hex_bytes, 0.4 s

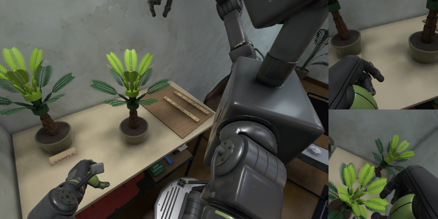R -7 114 641, -1 100 -5, -91 -4 -42, 14, tips 15 26 124, 16 68 125, 6 43 74, -10 40 66, -21 39 59. L -166 537 255, 38 87 32, 63 1 -78, 40, tips 15 -9 124, 15 -85 125, 7 -43 74, -10 -40 66, -21 -39 59. Base. Camera 745, 6 66 75, 100 -9 0

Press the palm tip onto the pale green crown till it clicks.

done
